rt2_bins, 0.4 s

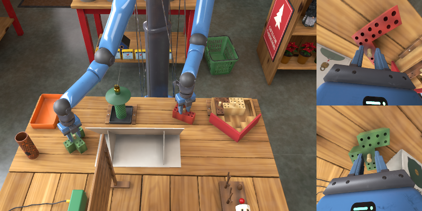R 439 -662 75, 0 0 -100, -36 93 0, 34. L 485 -84 75, 0 0 -100, 0 100 0, 34. Base. Camera 1309 -553 1201, -61 24 -76, 37 93 0

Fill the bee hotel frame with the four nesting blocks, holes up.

0 128 128 129 129 128 128 255 128 128 128 128 128 128 255 128 128 128
